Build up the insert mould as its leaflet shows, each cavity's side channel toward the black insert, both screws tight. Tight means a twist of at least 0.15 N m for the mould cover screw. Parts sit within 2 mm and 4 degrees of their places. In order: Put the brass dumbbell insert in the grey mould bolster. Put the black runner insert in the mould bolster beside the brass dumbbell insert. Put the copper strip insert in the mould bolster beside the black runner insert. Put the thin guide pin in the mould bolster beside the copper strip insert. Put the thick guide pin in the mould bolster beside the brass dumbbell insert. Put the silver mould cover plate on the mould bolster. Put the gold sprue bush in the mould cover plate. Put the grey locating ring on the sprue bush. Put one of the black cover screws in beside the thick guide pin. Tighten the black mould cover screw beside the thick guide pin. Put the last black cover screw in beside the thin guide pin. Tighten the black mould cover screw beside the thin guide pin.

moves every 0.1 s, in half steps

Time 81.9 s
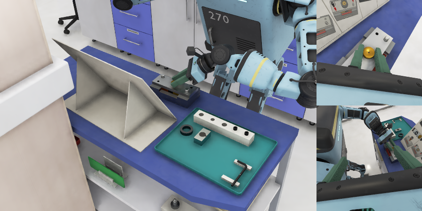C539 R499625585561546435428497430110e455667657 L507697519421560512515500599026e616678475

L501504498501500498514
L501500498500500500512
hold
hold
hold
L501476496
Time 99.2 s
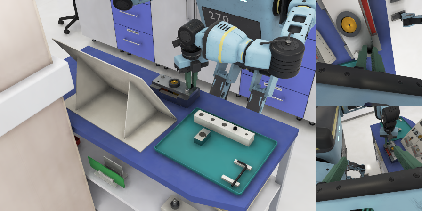C539 R499625585561546435428497430110e455667657 L524697514500600500596500527012e588645473

L501500496497616500500
L501500496497620500500
L501500496498618499500
L501500496498614499500
L500500494497614500500
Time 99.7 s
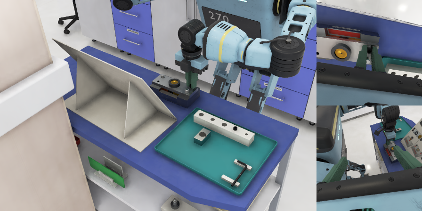C539 R499625585561546435429497430110e455667657 L524697514500600500569500427012e588644473

L500502494497614500500
L498502496497612500500
L500502497497614500514
L500502497498584499506
L500500497498540499500
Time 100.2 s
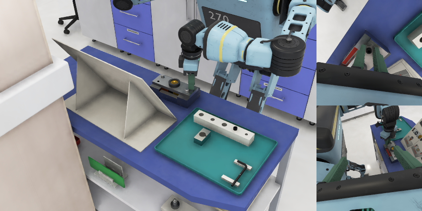C539 R499625585561546435428497430110e455667657 L524697514501600500478500402018e588643473

hold
hold
hold
hold
L500500500502454501500
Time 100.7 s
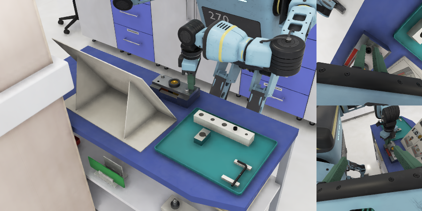C539 R499625585561546435428497430110e455667657 L524697513501600499477499403018e588643473

L500500500502408501500
L500502500500390500500e500498500
L500502500500388500500
L500500500500388500500
L500500500502390501500
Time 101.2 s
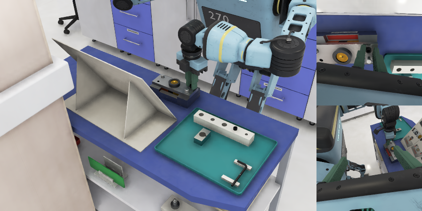C539 R499625585561546435428497430110e455667657 L524697513501600499571499429018e588644473

L500500500502388501500
L500500500500388500500
L498500499500388500500e497500500
L498500499500388500500
L500500500500388500500
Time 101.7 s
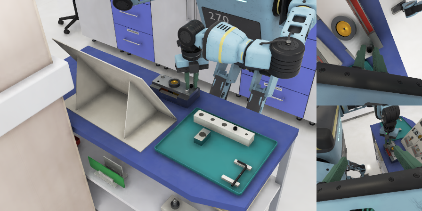C539 R499625585561546435428497430110e455667657 L524697513501600499597500526018e588645473

L500498500502390501500
L500500500502390501500
L500500500500388500500
L502500501500388500500e499500502
L500500500500390500500
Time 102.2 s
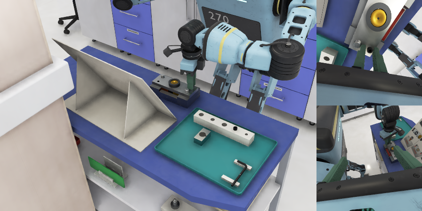C539 R499625585561546435428497430110e455667657 L524697513500600499527501596018e588647473

L500500500500388500500
L500502500502388501500
L500500500502388501500
L500500500500388500500
L500500500500388500500e497502500
